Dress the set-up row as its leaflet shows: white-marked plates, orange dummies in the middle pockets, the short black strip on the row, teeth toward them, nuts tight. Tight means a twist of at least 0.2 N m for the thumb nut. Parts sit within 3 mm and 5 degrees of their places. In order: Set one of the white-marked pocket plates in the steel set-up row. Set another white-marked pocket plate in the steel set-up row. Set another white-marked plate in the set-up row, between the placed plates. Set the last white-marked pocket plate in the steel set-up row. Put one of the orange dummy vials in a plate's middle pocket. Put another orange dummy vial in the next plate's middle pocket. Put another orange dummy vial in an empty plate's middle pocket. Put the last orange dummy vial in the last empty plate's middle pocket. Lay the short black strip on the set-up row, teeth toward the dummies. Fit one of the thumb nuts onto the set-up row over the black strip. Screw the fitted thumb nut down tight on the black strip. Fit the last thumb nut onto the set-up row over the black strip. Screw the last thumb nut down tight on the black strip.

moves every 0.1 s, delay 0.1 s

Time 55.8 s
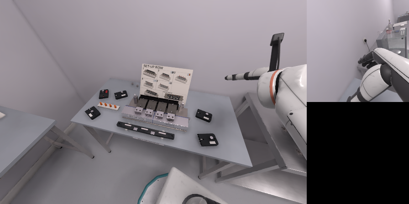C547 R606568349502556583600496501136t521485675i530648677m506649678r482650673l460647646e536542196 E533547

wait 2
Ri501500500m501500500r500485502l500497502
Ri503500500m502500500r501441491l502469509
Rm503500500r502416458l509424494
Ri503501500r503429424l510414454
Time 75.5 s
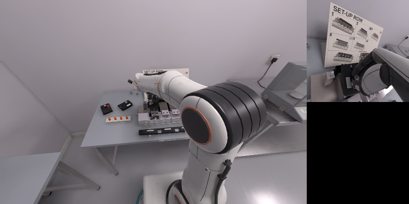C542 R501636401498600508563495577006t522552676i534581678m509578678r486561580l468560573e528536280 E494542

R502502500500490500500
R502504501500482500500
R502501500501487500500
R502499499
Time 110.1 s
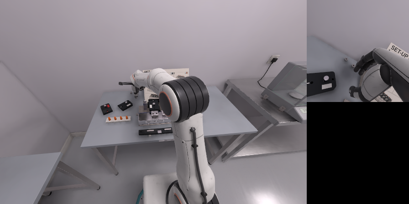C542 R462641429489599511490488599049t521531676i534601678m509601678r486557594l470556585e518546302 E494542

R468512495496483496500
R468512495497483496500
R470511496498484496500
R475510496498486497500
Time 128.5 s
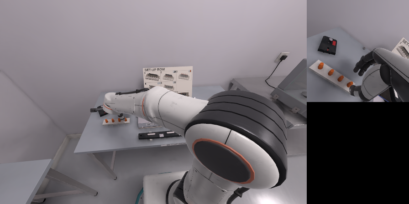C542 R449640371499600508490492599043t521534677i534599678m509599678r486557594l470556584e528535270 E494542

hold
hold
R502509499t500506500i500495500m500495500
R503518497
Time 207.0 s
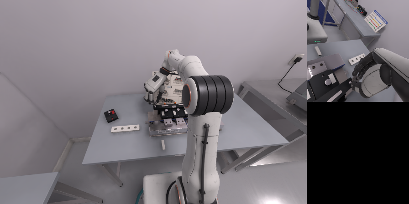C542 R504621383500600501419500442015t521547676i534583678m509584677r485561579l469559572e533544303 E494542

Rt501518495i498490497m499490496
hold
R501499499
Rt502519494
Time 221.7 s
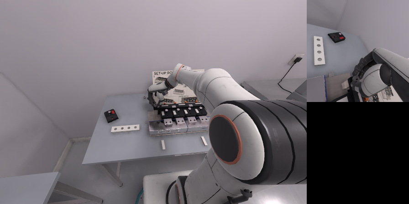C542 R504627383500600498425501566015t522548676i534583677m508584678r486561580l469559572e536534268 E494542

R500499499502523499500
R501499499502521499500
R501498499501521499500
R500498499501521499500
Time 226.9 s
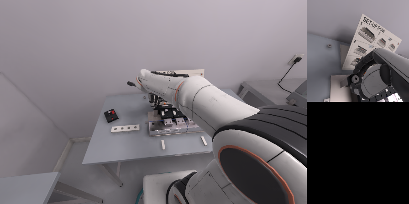C542 R504627383501600499542501591029t521541677i534592678m509592678r486557594l470555585e536534263 E494542

R501499499501471502500
R502498500501477501500
R502499500501479501500
R501499500501480502500
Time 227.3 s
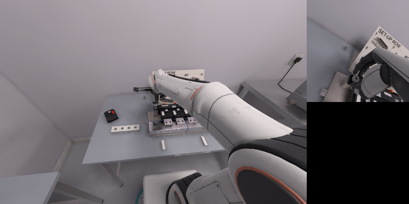C542 R504627383501600499501501600029t521541677i534592678m509592678r486557594l470555585e538535256 E494542

R501500500501480502500
R501500500500480501500
R502500500500480501500
R501500500500480501500
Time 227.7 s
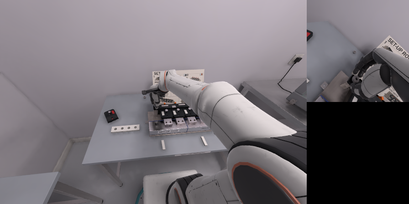C542 R504627383501600499470501595029t521541677i534592678m509592678r486557594l470555585e538535255 E494542

R501499500500480501500
R501500500500480501500
R501500500500478501500
R501500501500475501500
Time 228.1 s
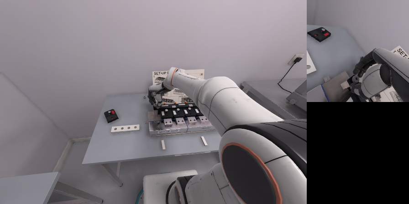C542 R504626383501600500442501581029t521541677i534592678m509592678r486557594l470555585e536534259 E494542

R501500501499473501500
R501500500499471501500
R501500500499466501500
R501501501498462501500
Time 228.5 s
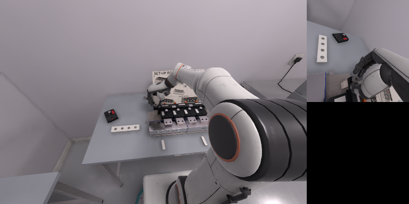C542 R504626383501600501412500548029t521541677i534592678m509592678r486557594l470555585e536535269 E494542

R501501501498458501500
R502501500498454500500
R502500500498453500500
R501501501497453500500
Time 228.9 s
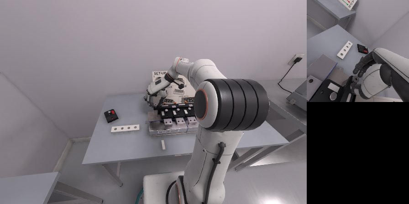C542 R505626383500600502401501484029t521541677i534592678m509592678r486557594l470555585e536538289 E494542

R500501501497458499500
R499501500497476499500
R500500499498493499500
R501500499
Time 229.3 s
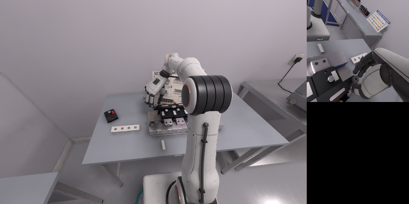C542 R505626383500600501420500440029t521541677i534592678m509592678r486557594l470555585e534545304 E494542

hold
hold
Rt500501500m500499500
Rt500505500i500496500m500495500
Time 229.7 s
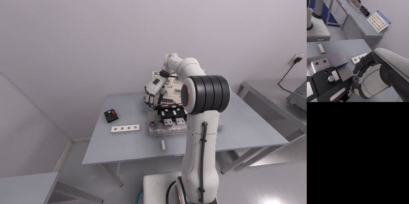C542 R505627383500600500420500440029t521541677i534592678m509592678r486557594l470555585e533545306 E494542

R501500499
Rt500505500i500496500m500495500
Rt500504500i500495500m500499500
Rt500499500
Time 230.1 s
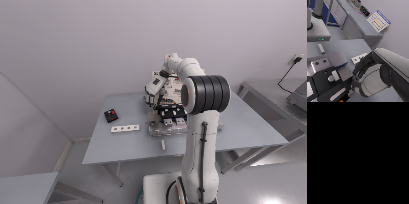C542 R505627383500600500420500440020t522546677i534587678m509587678r486557594l470555585e533546306 E494542

Ri500495500
Rt501512497i499496499m499493498r500500499l501500499
R501499499500502500500t502523493i498491496m499489495r500500496l501500496
R501499499500513500500t502525492i498490496m499488495
R500499499500526500500t501521493m500490495r500500496l501501496
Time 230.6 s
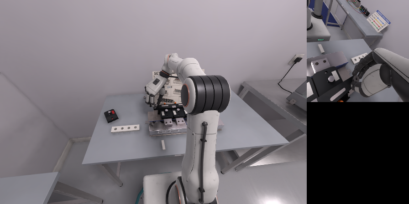C542 R505627383500600500419500441017t522547677i534585678m509586678r486557592l470555583e533545305 E494542

R500499498501538501500t501522493i498490497m500489496r500500496l501501496
R500499498501545501500t502527491i497487496m500487495r500500496
R500498499502547501500t503530489i497486495m499485494r500501496l500501497
R500499499502546500500r500501496l500501497
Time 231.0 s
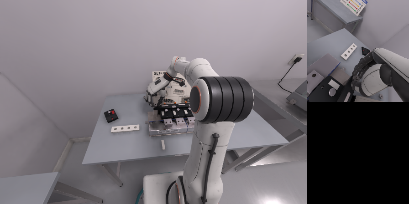C542 R505627383501600498401501489015t521548676i534584678m509586678r486557587l470556578e536539293 E494542

R500499499502543500500r499501496l500501497
R500498499503539500500r499501496l500501497
R500498499503535500500
R500498499503531500500i497487495r500502498l500501498
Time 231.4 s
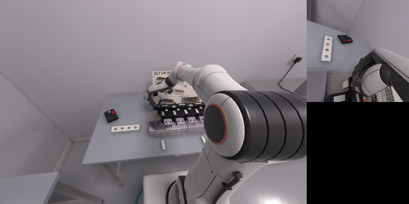C542 R504627383500600498414501552015t521548676i534583678m509585678r486558582l470558574e536535272 E494542

R500498500502527500500
R500499500501523499500
R500499500501521499500r499502499
R500498499501521500500
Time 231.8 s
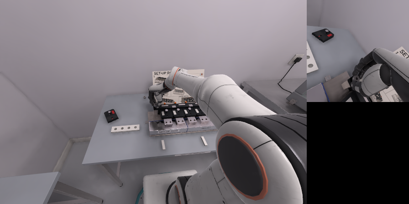C542 R504627383500600498444501583015t521548676i533584677m509585678r486560580l469559572e536534261 E494542

R501498499501521500500
R501499500501521499500
R500498500501520499500
R500498500500520500500
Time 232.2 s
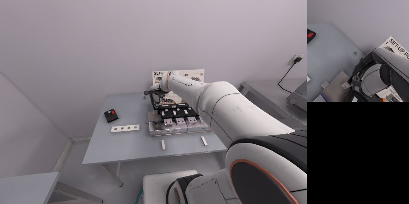C542 R504627383500600499473501596015t522549676i533584678m508585678r485561580l469559572e538535255 E494542

R501499500500521500500
R501499499500522500500
R501499499500524499500
R501499500500526499500
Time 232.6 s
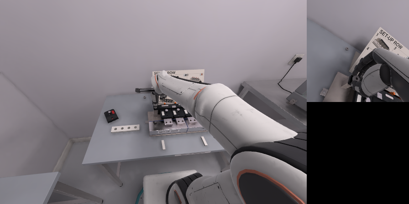C542 R504627383499600500505500600015t522549676i533584678m508586678r485561580l469559572e539535255 E494542

R501498500500527499500
R502498500500533499500
R502499500499542500500
R502499500499547500500t501529489
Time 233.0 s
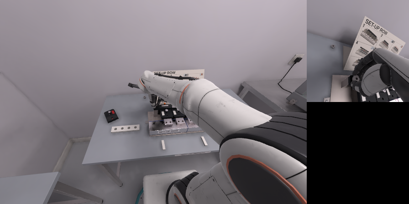C542 R504627383499600500548500588015t522549676i533584678m508585678r485561580l469559572e537534261 E494542

R503498500499549499500
R503499500499551499500
R503499500498551500500
R504499500498552500500
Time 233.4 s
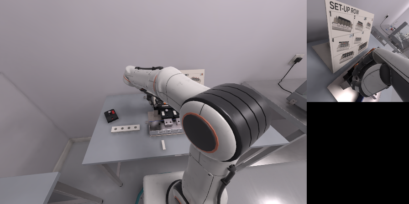C542 R504627383499600502595500532015t522548676i533584678m508585678r485561580l469559572e526537280 E494542

R504499500498553500500
R503499499498553500500
R503499499499552501500
R503499499499552501500
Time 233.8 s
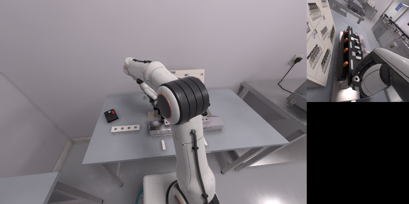C542 R505627383501600501589500454015t521548677i533583677m508584678r485561580l469559572e517546301 E494542

R503499499499552502500t502531489i498488496
R502499499499550502500
R502499499499543502500
R502499499500540502500
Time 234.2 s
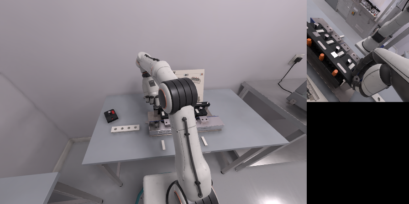C542 R505627384502600501531500405015t520548676i534583677m508585678r485561580l469559572e519553315 E494542

R501498499500526502500
R501498499500511502500
hold
hold
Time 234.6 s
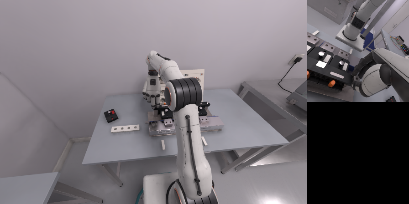C542 R505627384502600499491500400014t520549676i534583678m508586678r485561580l469559572e523554317 E494542

Rt503527490i498490496m500486494l500501500
Rt501512496i499495498m500494497l500501500
R500497499500498501500t500499500i500501500m499500500l500499500
R501497499500494501500t500499500m500501500l501499500
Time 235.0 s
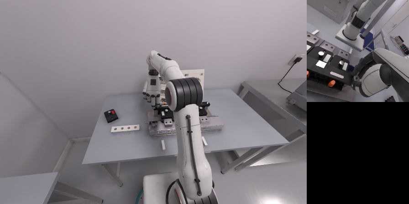C542 R505627384500600500491500400016t520548676i534584678m509586678r485561580l468560572e524554317 E494542

R501498498500484500500t500499500i500501500m500501500
R500499498501473500500t500499500i500502500m500502500
R500499499500461500500t500497500i500504500m500503500
R501499499500452499500t500495499i500506500m500505499r501497504l501498505
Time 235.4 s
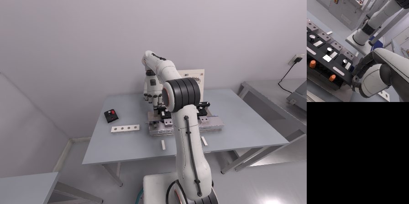C542 R505627384499600501522501402021t520545677i534586678m508588678r485561580l469559572e521554316 E494542

R501500498500448498500m501503499r500498504
R501500498500447498500t501498500r500497509l501498509
R500499499500448499500r500499506l501499506
R500498499501448499500l500500504
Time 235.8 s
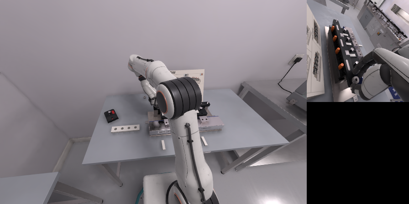C542 R505627383499600500585500447030t520541676i534591678m509592677r486558587l469556580e517548306 E494542

R500498498501448499500r500500503l500500503
R500499498501448499500r500500503
R501499498501449500500r500500503l501500502
R500499498501448500500r500500503l501500501
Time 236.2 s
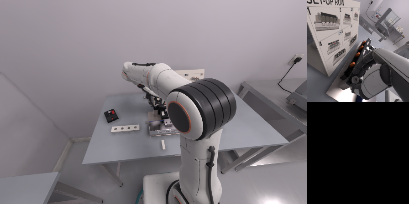C542 R505627383500600499597500524030t521541677i534591678m509592677r486558591l469556584e522539287 E494542

R500499498501449500500r500499502
R500499498501450501500
R501498498502456501500
R501498498502463501500
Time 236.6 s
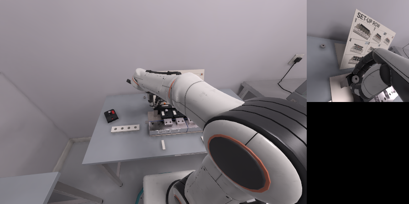C542 R504627383501600498554501584030t521541677i534591678m509592677r486557594l470556584e534534267 E494542

R501499498501467502500
R501500499501472502500
R501499500502477501500
R501499500501479501500
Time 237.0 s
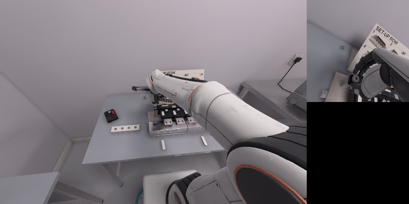C542 R504627383501600499509501600030t521541677i534591678m509592677r486557594l470556584e538535256 E494542

R502499500501480501500
R502500500501480501500
R502500500500480501500
R502500500500480501500
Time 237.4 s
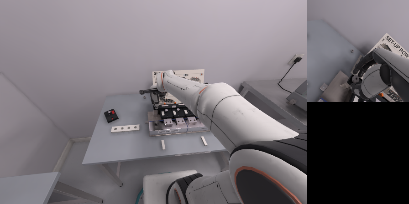C542 R504627383501600500478501598030t521541677i534591678m509592677r486557594l470556584e538535254 E494542

R501500500500480501500
R501500500500480501500
R501500500500480501500
R501500500499478501500
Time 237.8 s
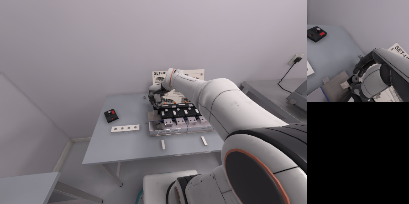C542 R504627383501600500448501586030t521541677i534591678m509592677r486557594l470556584e537534257 E494542

R501499501499475501500
R501500501499473502500
R501501501499471501500
R501501500499466501500
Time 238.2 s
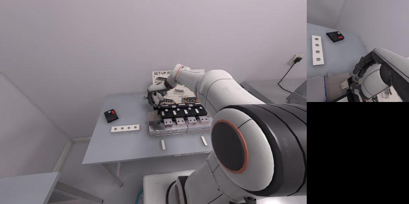C542 R504626383501600500419500559030t521541677i534591678m509592677r486557594l470556584e536534266 E494542

R501501500499462501500
R502501501499457500500
R502501501498453500500
R501501500497453500500
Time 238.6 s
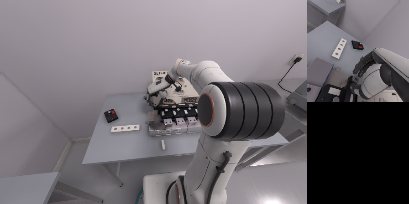C542 R505626383501600502400501501030t521541677i534591678m509592677r486557594l470556584e536537283 E494542

R501501500497454500500
R501500500497459499500
R501501501498477499500
R500501500498493499500
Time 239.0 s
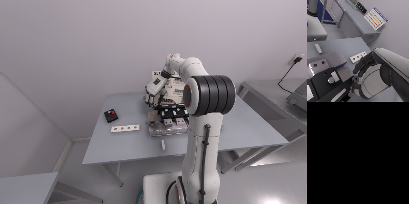C542 R505626383499600502419501441030t521541677i534591678m509592677r486557594l470556584e534544303 E494542

hold
hold
Rt500503500i500497500m500497500
Rt500505500i500496500m500496500
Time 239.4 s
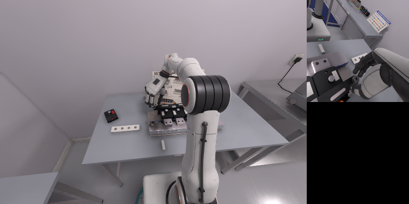C542 R505627383500600500420500440029t521541677i534591678m509592677r486557594l470556584e533545305 E494542

R501500499i500496500m500496500
Rt500504500i499496500m500496500
Rt500504500i500496500m500496500
Rt500499500i500496500m500501500
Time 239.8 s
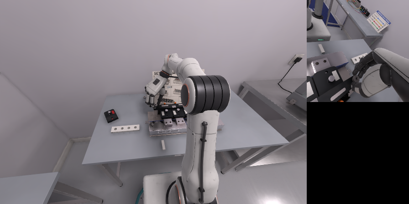C542 R505627383500600500420500440020t521546677i534586678m509588678r486557594l470556584e533546306 E494542

Rt500501500i499500500m500499500
R500500499500502500500t501512496i499496498m499494497r500500498l500500498
R500500499500513500500t503524493i498491497m499489496r500500496l501500496
R501499499500525500500t502522493r500500496
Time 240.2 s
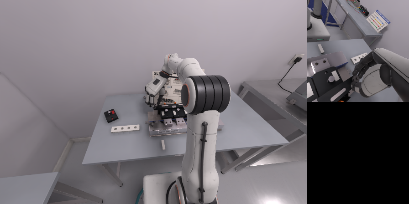C542 R505627383501600500418500443017t521547676i534585678m509587677r486557593l470556583e533545305 E494542

R500499499501536501500t502522493i498490497m500490496r500500496l501501496
R500499498501544501500t503525491i498487496m500487495r500500496l501501496
R500499498502547501500t503529489i497486495m499487494r500501496
R499499498502548500500r500501496l500501497
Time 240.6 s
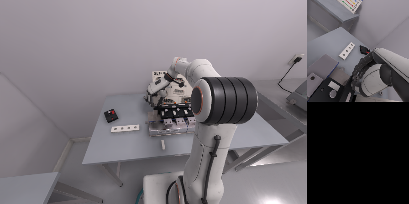C542 R505627383501600498400501497015t521548676i534584678m509586677r486557587l470557578e536540293 E494542

R499498498502543500500i497487495r500501496l500501497
R499498499503540500500m500488495r500501496l500501497
R500498499503537500500
R500498499503531500500r499501497l500501498
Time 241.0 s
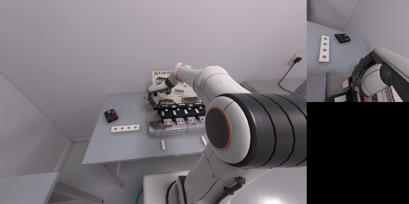C542 R505627383500600498418501557015t521548676i533584678m508585677r486558582l470558574e536535273 E494542

R499498500502526500500
R499499500501524500500
R500499500501523499500t502529489r500502499
R500498499502522499500
